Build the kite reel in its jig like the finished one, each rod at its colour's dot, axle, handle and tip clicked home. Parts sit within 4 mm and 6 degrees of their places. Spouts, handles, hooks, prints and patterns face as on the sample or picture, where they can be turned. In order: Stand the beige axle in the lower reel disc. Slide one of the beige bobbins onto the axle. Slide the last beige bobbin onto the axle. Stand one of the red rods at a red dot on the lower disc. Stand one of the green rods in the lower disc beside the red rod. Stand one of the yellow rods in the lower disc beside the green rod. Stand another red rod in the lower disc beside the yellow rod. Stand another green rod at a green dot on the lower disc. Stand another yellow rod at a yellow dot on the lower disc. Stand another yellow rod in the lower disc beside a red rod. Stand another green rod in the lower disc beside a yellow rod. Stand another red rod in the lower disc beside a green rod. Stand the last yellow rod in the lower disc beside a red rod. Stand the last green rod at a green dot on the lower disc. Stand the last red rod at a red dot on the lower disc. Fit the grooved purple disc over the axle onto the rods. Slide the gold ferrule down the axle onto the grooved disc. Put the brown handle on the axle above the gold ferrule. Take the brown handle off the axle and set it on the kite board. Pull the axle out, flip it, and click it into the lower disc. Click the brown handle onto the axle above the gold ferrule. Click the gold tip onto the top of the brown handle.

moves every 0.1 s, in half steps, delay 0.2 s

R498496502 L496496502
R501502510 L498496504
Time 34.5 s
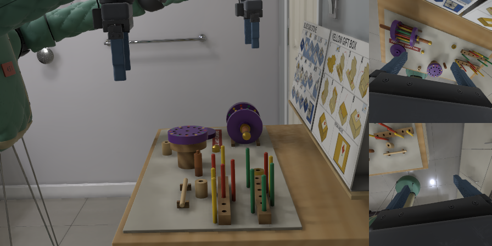C515 R466540484500600500501500400110e354532449 L548546621500600500502500400110e471505722

R506510521500502502500
R510524531500512504500
R514538538501522510500e532478504 L498498502
R513548540500530514500
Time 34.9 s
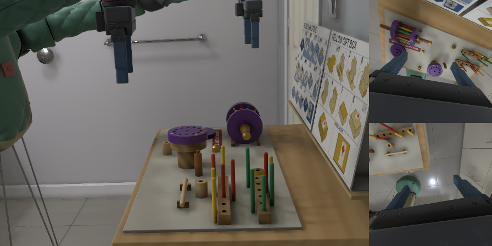C515 R468543487498600500498500400110e355530450 L548545621500600500502500400110e470505722

R513556540502536516500
R512554538504536517500
R508548531504534515500
R508548531504534515500
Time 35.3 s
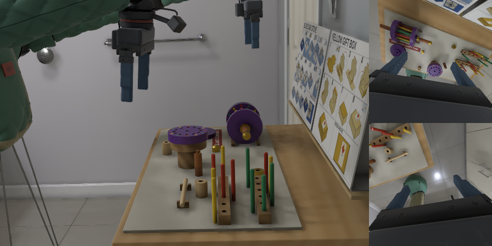C515 R471555495487599503475500403110e361527451 L548546621500600500502500400110e471505722

R508548533506534515460
R510550533508534513460
R510548533508534513460
R510548535508534513460
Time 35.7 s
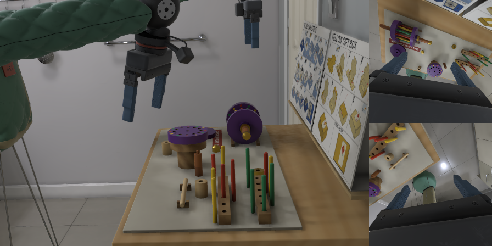C515 R473566501478597512451500413106e366525452 L548545621500600500502500400110e471505722

R510548535510534513460
R512548536511534511465
R512548536511534509500
R512548538513534510500e528512505
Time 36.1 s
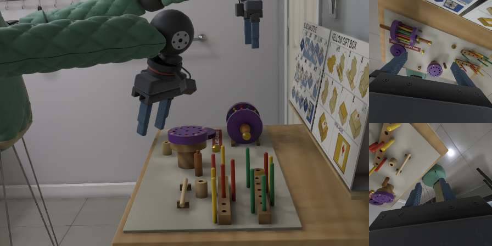C515 R476577508473593525431499428031e371525453 L548546621500600500502500400110e471505722

R514548538513536510500e528514505
R516546536513534508500
R516544538515534508500
R515544540515534508500
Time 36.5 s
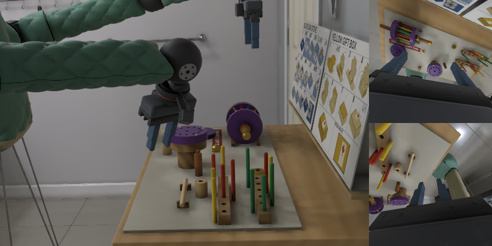C515 R480588516475588540415500448031e373528453 L548546621500600500502500400110e470505722

R515544540515536506500
R517544542516536504500
R517542540516536504500
R519542543516534502500
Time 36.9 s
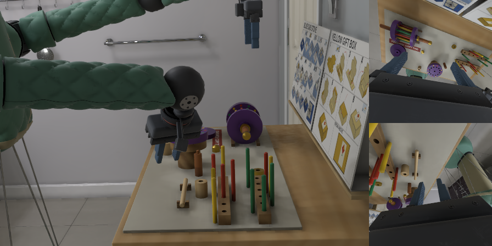C515 R484598524483582555404500471031e375530453 L548546621500600500502500400110e470505722

R519540541516534502500
R519544543516534500500
R521546545514532500500
R516544536510524499500
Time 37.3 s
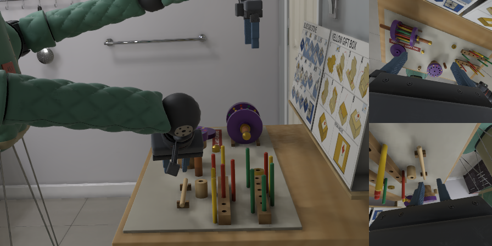C515 R489608533497574567400499496031e375533453 L548546621500600500502500400110e470505722

R509536525506514499500
R503522512
hold
hold
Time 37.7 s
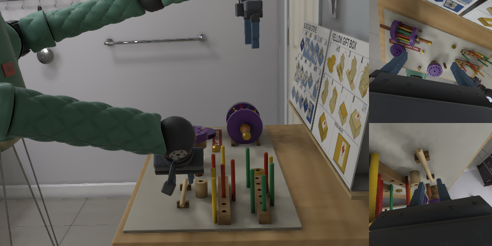C515 R491617538505571570400499508031e377535453 L548546621500600500502500400110e470505722

hold
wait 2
R498494504
R496492503
hold
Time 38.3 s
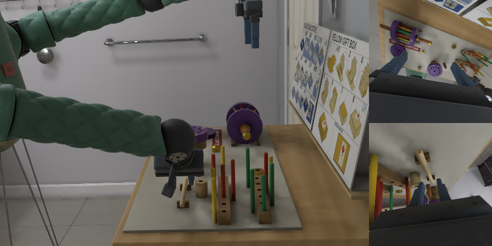C515 R491617538505571570400500508031e377535453 L548546621500600500502500400110e470505722

hold
hold
R498504502
R500514502
R500528502
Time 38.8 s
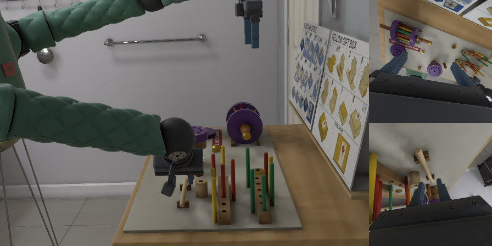C515 R491616538505571570400500508031e377535453 L548545621500600500502500400110e470505722

R500536502
R500532500
R498520500
R498506500
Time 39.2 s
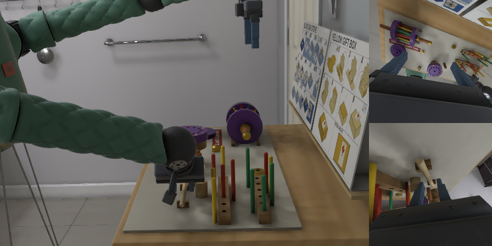C515 R492623538505571570400500507031e380536454 L548546621500600500502500400110e470505722

hold
R498496502
R498496502500500500469
hold
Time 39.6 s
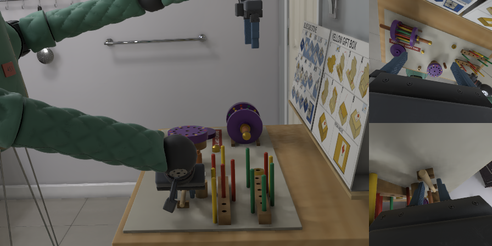C515 R492625538505571570400500508031e380537454 L548545621500600500502500400110e470505722

hold
hold
hold
hold
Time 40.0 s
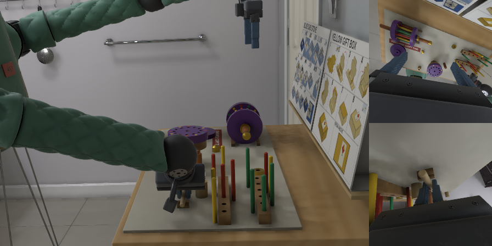C515 R492625538505571571400500508010e380537454 L548546621500600500502500400110e470505722

R498494502
R498480502
R498462504498500500500
R498438504488500501500
R499418506476498501500
R500416514466498502500
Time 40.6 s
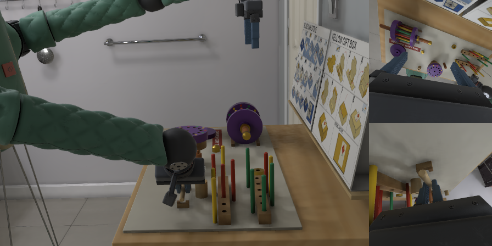C515 R492619538505573568400500508010e378536454 L548546621500600500502500400110e470505722

R503426523461498503500e542454515
R505432529459498503500
R506438535459496503500
R507442541460496501500
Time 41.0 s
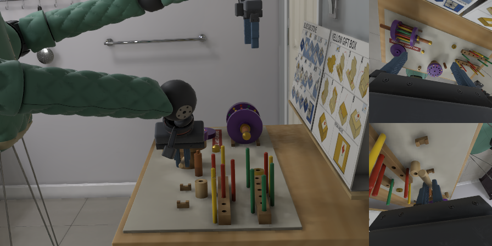C515 R493603542503588547400500506010e383527456 L548545621500600500502500400110e470505722

R506444547460498501500
R506448551462498501500
R508452553462498501500e592430557
R507456555460498501500e597426568
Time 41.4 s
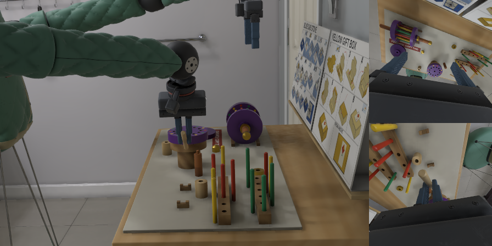C515 R495592551501598519400500505010e397515463 L548546621500600500502500400110e470505722

R507458559460496501500e598426576
R507462561460496501500e598430586
R507464561460498501500e595432594
R504468563460498501500e594436602
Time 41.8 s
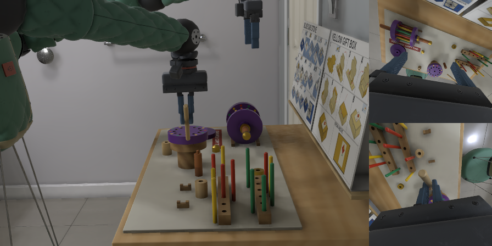C515 R497584563500599490400500502010e415499477 L548546621500600500502500400110e471505722

R504468565460498501500e593440610
R504472567460498499500e588446618
R502476569460498499500e584452623
R500480568460498499500e579460628
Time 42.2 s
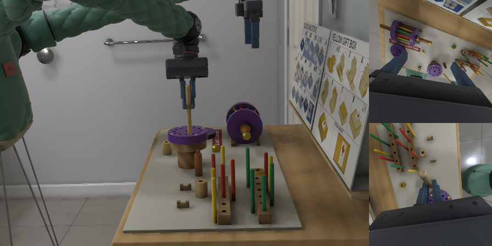C515 R498578577499592461400500501010e432485499 L548546621500600500502500400110e470505721

R497482572462496499500e576466634
R493492574464498500500e572480636
R489500573468498500500e565492629
R490512551480498500500
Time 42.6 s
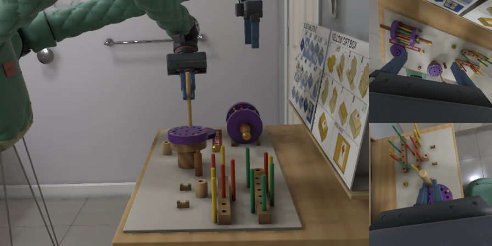C515 R498575592500577437400500499010e447475525 L548545621500600500502500400110e470504721

R490516529490500499500
R493512511498500500500
hold
hold
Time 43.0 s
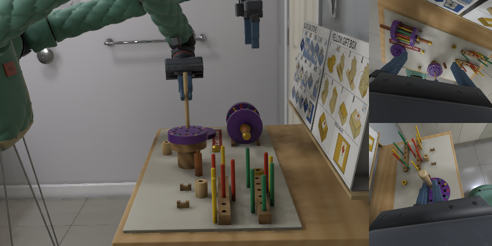C515 R497578599501570429400500499010e452475537 L548546621500600500502500400110e471505721

hold
R498500504
R498504502502500500500
R498508502
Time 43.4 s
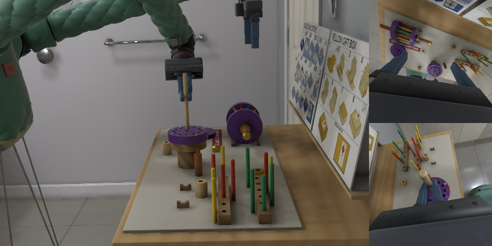C515 R497579599501571429400500499010e453476537 L548545621500600500502500400110e470505721

R498510500
R498516502
R498522502
R496520503
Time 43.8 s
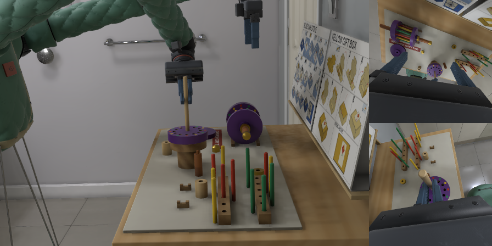C515 R497582599501572430400500499010e454478537 L548546621500600500502500400110e471505721

R496516502
R498512502
R498516502
hold
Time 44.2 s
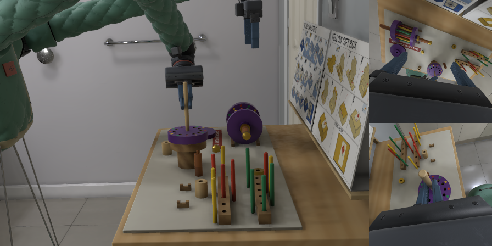C515 R497585599501571430400500499010e455479538 L548545621500600500502500400110e471504721

R498516500
hold
hold
R496508498
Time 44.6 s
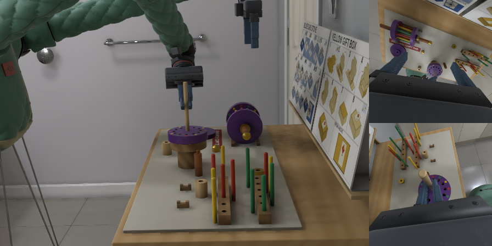C515 R497585599501570429400500499010e455480539 L548546621500600500502500400110e471505721

R496500498504500500515
hold
hold
hold
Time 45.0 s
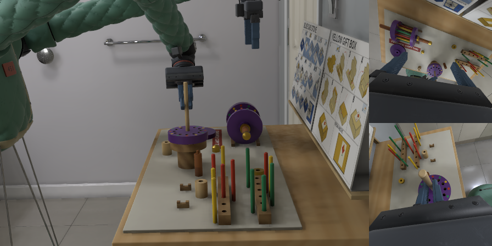C515 R497585599501571430400500499025e455480537 L548546621500600500502500400110e471505721

R495490505
R496486514
R497484526
R494498546e523508547
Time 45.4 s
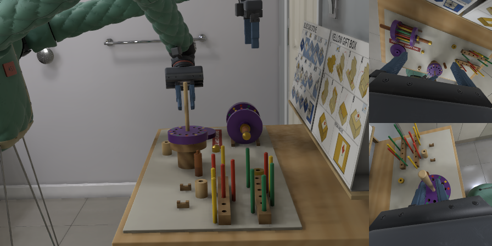C515 R497584600501572430400500499025e455479538 L548545621500600500502500400110e470504721

R491520561
R483546572498500500500
R475566574498500500526
R462578568
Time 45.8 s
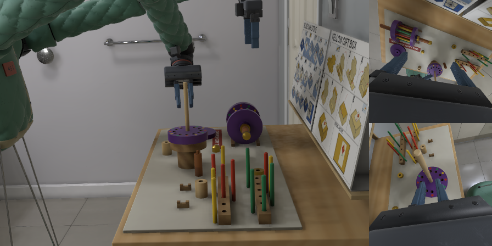C515 R495588611501571430400500499025e460481548 L548546621500600500502500400110e471505721

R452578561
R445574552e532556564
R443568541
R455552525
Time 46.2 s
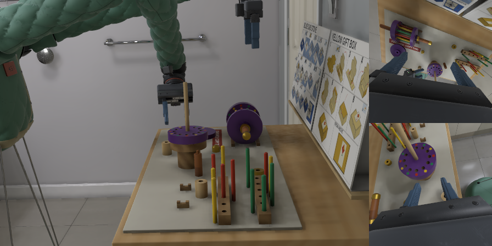C515 R486605624501571429400500499051e467492562 L548546621500600500502500400110e470504721

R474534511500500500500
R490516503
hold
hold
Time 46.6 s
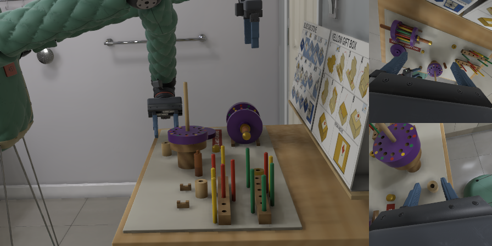C515 R480614628501571429400500498051e470497567 L548545621500600500502500400110e470505721

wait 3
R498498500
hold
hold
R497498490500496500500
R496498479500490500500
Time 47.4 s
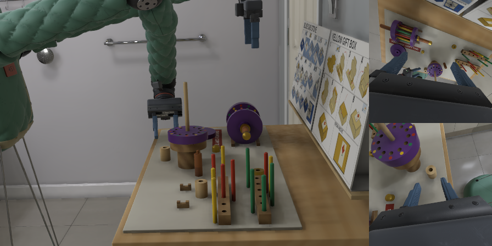C515 R480614628501571429400500498051e470497567 L548546621500600500502500400110e470505721

R498496466500478500500
R499492458500470498500
R498488453500464498500
R495490457500466500500
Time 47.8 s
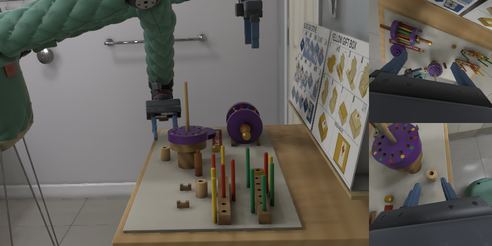C515 R480614622509571430401499487051e468494562 L548546621500600500502500400110e470505721

R496498469500474500500
R498506484500484500500
R499506494
R498502500
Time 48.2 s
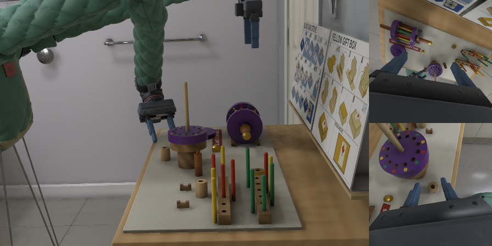C515 R480613614524571434406500466051e466491556 L548545621500600500502500400110e470505721

hold
hold
R498506502
R498518502e510520513
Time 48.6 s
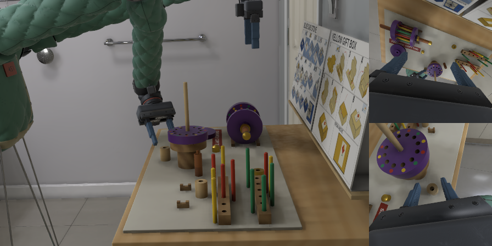C515 R480614614525571434406500465051e466491555 L548546621500600500502500400110e470505721

R498532502
R498538502
R498536502
R498524502
